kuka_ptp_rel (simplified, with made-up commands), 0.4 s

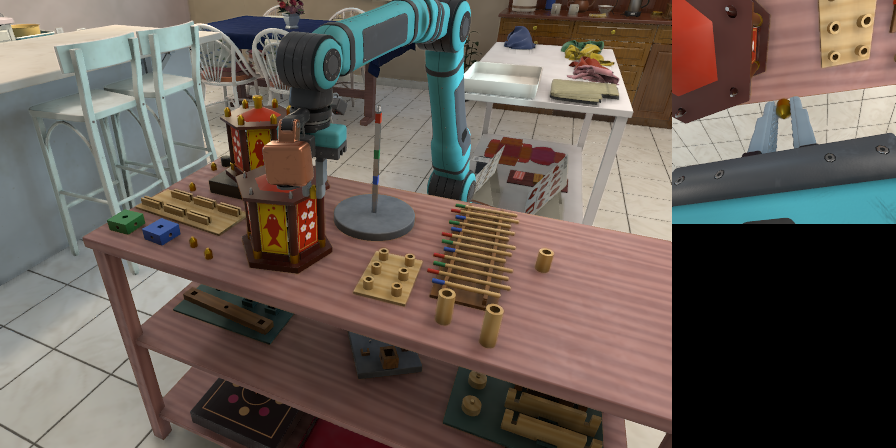R joints 11 20 74 0 86 -14, 845 -150 963, 0 1 -100, -5 100 1, 16. Camera 1522 172 1336, -79 -33 -51, -38 93 0

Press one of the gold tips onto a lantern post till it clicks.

PTP_REL {A1 2.92, A2 -0.51, A3 1.18, A4 0.03, A5 -1.10, A6 -4.49}
GRIP(0.4)
